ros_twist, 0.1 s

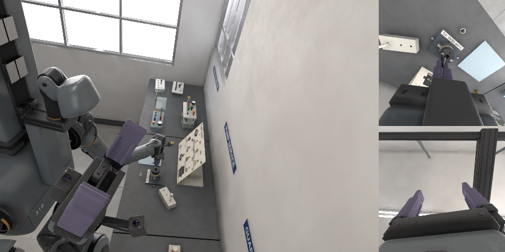R 411 -249 1189, 38 0 92, 3 100 -2, 94. L 300 654 180, 0 0 -100, -60 80 0, 4. Base. Camera 487 -424 1398, -2 79 -62, 97 16 17

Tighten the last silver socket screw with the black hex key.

right_twist: {linear: {x: 0.000, y: 0.000, z: 0.000}, angular: {x: 0.00, y: 0.00, z: 0.00}}
right_gripper: {position: 0.094}
left_twist: {linear: {x: 0.004, y: 0.005, z: 0.000}, angular: {x: -0.04, y: 0.01, z: -1.47}}
left_gripper: {position: 0.000}
cmd_vel: {linear: {x: 0.000, y: 0.000}, angular: {z: 0.00}}
